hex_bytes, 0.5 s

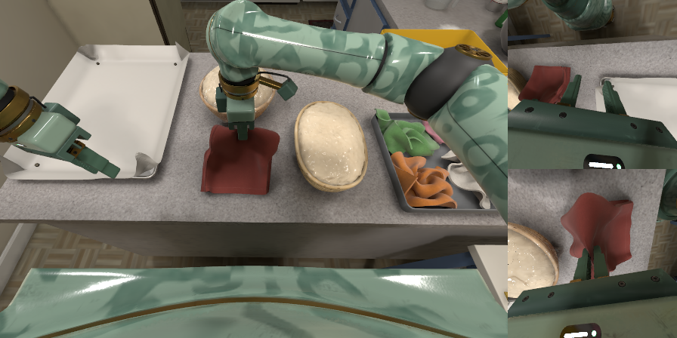R -25 380 315, -1 100 0, 4 0 -100, 7. L -269 328 190, 26 97 0, -92 25 32, 40. Base. Head 0 60. Camera 499, 0 87 50, 100 0 0

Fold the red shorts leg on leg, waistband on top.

7DC7224E7800800800F01800800800800800800A3F800800800800800
